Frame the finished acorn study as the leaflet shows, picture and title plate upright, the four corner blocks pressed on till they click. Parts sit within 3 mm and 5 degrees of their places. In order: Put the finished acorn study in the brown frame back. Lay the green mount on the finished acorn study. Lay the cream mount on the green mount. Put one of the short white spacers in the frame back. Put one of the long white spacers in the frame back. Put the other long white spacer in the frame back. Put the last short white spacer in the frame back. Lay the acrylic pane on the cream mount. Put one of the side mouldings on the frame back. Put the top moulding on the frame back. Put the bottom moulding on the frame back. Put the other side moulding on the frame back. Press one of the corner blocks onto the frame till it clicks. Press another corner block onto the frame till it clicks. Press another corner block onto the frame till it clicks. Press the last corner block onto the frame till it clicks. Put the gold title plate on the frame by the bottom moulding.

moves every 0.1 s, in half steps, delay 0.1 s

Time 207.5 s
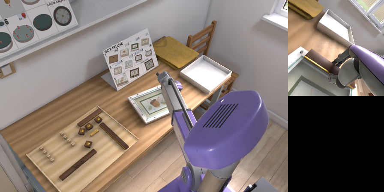C547 R567832570501600503587498549025t515524622i524564623m507565623r492529565l483531557e548778527

R500506500
R500506500
R501506499
hold
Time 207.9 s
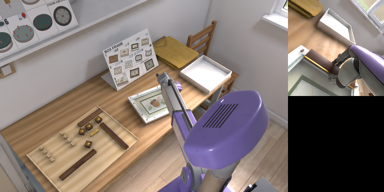C547 R567834570501600503587498549025t515524622i524564623m507565623r492529565l483531557e548780527

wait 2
Rt501507498i500497499m499498499
Rt501500500i500501500m500501500r500500499
Rt500499500r500500499
Rr499500500
Rt500499500i500501500m500501500r499500500
Rt500499500i500501500r500500499
Rt500495500i500507500m500505500r500500501l500500501
Rt500494500i500509500m500507500r500501505l499501504
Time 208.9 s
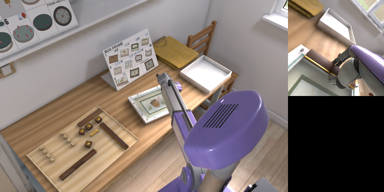C547 R567835570501600503587498549029t515523622i524567623m507567623r492529565l483531557e548780527

Rt499493500i500507499r499501506l500500508
Ri500503499l500499508
R500498500r499501508l500501508
Ri500499500r500501506l500501506
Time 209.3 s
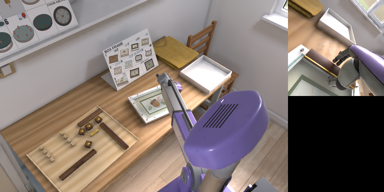C547 R567835570501600503587498549041t515518621i524574623m507574623r492530571l482531563e548780527

R501496499t500499501r500501503l500502505
Rr500501502
R500486497t500502500l500501502
R499468499t500504500
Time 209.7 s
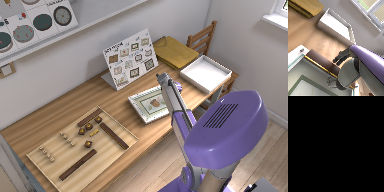C547 R567834570501600503587498549043t515516622i524573623m507574623r491531577l482532569e548780527

R488448495t500505500
R467432486500498500500t500504500
R435440474500496500500
R403464459500494500500
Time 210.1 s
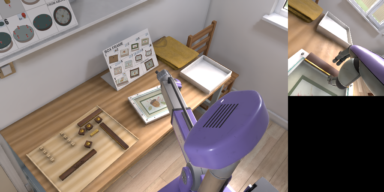C547 R564825569501600503587498549038t515520622i524573623m507574623r491532578l482532570e545772526

R384490447500494500500
R378498439500492500500
R383498436499492499500
R384498432497492500500
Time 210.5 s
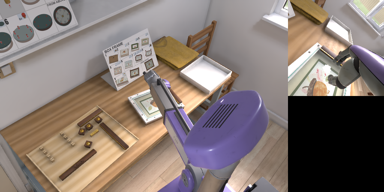C547 R542821559501600503585497553038t515521622i524573623m507574623r491532578l482532570e528768516

R387498426499492501500
R389500423499492501500
R393500415499492501500
R397500414499492501500
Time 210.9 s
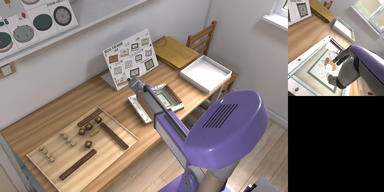C547 R519821544502600503581497558038t515521622i524573623m507574623r491532578l482532570e509768501

R400498408499492501500
R405498405497492500500
R411500399497490500500
R413500396497490500500
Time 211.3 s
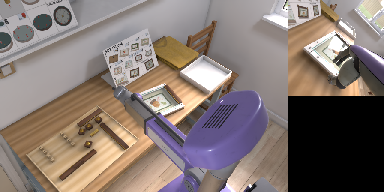C547 R498821526502600503578497562038t515521622i524573623m507574623r491532578l482532570e493768484

R419500393499492501500
R424500390499492501500
R431502385496490502500
R438504389496490502500
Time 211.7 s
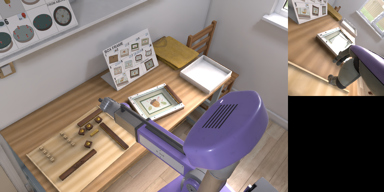C547 R481821504502600503574497567038t515521622i524573623m507574623r491532578l482532570e481768464

R454518411497494500500
R471540442
R489552474499498501500
R498548490
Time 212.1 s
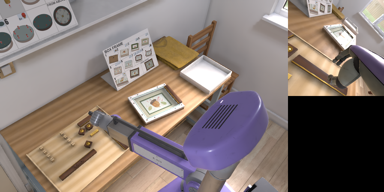C547 R471825486502600502571497571038t515521622i524573623m507574623r491532578l482532570e474771448

R501532499
R503514500
hold
R503498500
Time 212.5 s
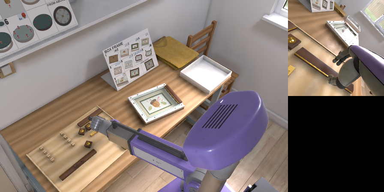C547 R471832484501600502570498571038t515521622i524573623m507574623r491532578l482532570e474777447

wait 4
R503498503
hold
hold
hold
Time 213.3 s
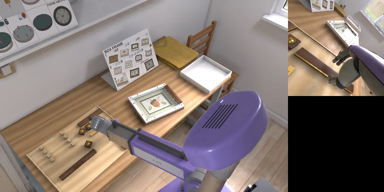C547 R471832485501600502570498571038t515521622i524573623m507574623r491532578l482532570e474777447

R503512500
R503524500
R503530500
R501530499
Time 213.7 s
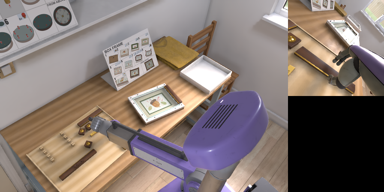C547 R471835485501600502570498571038t515521622i524573623m507574623r491532578l482532570e474779447

R501526499
R503520500
R503512500
hold
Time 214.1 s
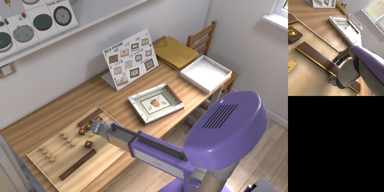C547 R471840484501600502570498571038t515521622i524573623m507574623r491532578l482532570e474784447

hold
hold
Rt500503500i500498500m500496500
Rt500504500i500496500m500495500
Rm500495500
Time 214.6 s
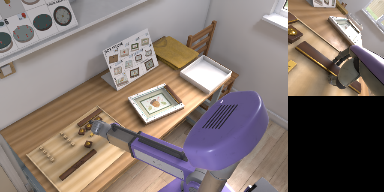C547 R471841484501600501570499571036t515522622i524572623m507572623r491532578l482532570e474784447

Rt500505500i500496500m500495500
Ri500496500m500495500
Rt500505500m500499500
Rt500506500i500496500
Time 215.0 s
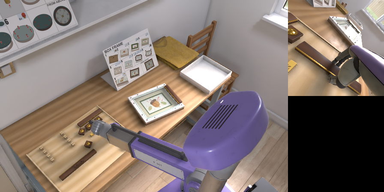C547 R471841484500600501570499571029t515522622i524567623m507566623r491532578l482532570e474784447

Ri500496500
Rt500507499i500501500
Rt500506499i499499500m499498500
Rt501510497i499496499m499495499r500499497l501500499
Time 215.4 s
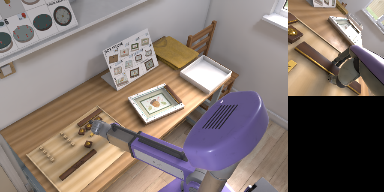C547 R471841484500600501570499571029t515523623i524566623m507568623r491532578l482532570e474784447

Rt501515496i499493499m499493498r500499496l502499496
R503492503t501516496r500499496
R503474503m500495498r500499496l502499496
R503444503i499493498r500499496l501499496
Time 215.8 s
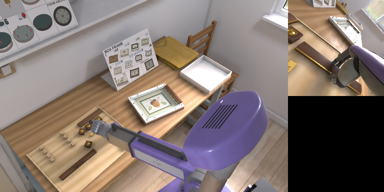C547 R471840485501600501570499571026t515525622i524566623m506566623r491531575l483531566e474784447

R503416503m500494498r500499496l501499496
R506412529500492500500r500499496l501499496
R510430573500480500500r500499496l501500496
R515458610500468500500r500499496
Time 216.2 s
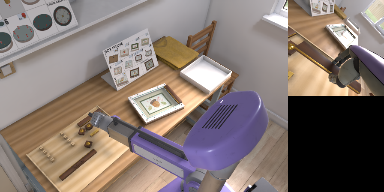C547 R471825489501600501568498574025t515525622i524566623m506566623r492529571l484530561e474772449

R520480625500462500500r500499496l500500498
R527494632500460500500r500500496l500500498
R533500631501460501500
R540500629503458500500r500500496l500501499
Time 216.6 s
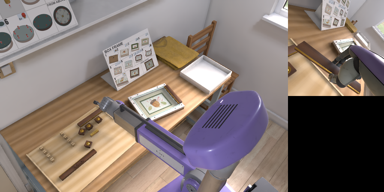C547 R475821514501600500546499589025t515525622i524566623m506566623r492529567l483530558e481767467

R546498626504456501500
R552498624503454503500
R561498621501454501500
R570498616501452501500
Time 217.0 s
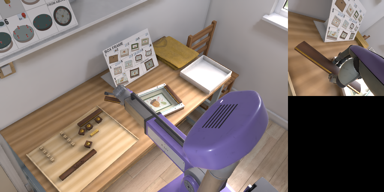C547 R484821539500600500517499599025t515525622i524566623m506566623r492528565l483531556e494767488

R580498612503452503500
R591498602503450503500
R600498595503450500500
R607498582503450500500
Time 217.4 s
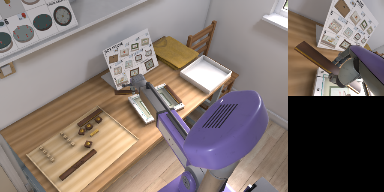C547 R500821561500600501483499599024t515526622i523565623m506565623r492528565l483531556e515768509

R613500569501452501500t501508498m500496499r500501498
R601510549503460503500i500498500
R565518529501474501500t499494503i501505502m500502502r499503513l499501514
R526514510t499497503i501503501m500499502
